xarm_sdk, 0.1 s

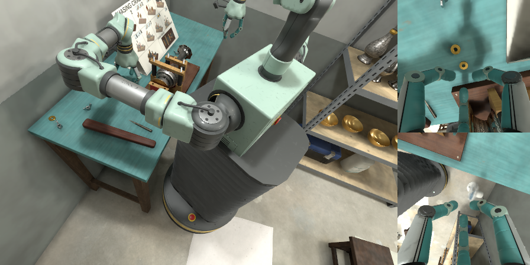R 383 -342 1030, 0 0 -100, 21 -98 0, 27, tips 0 -22 147, 18 11 147, -18 10 147. L 544 121 864, -1 -1 -100, 62 -78 0, 34, tips 0 25 133, 22 -12 133, -21 -12 132. Base. Camera -83 478 1522, 27 -50 -83, -71 -68 18
right.set_servo_cartesian([382.5, -342.2, 1030.1, 179.9, -0.1, 12.2])
right.set_gripper_position(160)
right.move_thumb(0.0, -21.5, 146.9)
right.move_index(18.4, 11.1, 147.0)
right.move_middle(-18.2, 10.4, 146.9)
left.set_servo_cartesian([543.5, 120.7, 863.7, -179.9, 0.6, 38.5])
left.set_gripper_position(203)
left.move_thumb(0.0, 25.1, 132.7)
left.move_index(21.9, -12.2, 132.5)
left.move_middle(-21.5, -12.5, 132.4)
base.move(0.0, 0.0, 0.0)

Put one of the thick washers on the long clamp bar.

right.set_servo_cartesian([382.5, -342.2, 1030.3, 179.9, -0.1, 12.3])
right.set_gripper_position(159)
right.move_index(18.3, 11.1, 147.1)
right.move_middle(-18.1, 10.4, 147.0)
left.set_servo_cartesian([544.0, 120.4, 848.4, -180.2, 0.1, 39.2])
left.set_gripper_position(204)
left.move_thumb(0.0, 25.1, 132.8)
left.move_index(21.7, -11.9, 132.6)
left.move_middle(-21.2, -12.9, 132.4)
base.move(0.0, 0.1, 0.0)
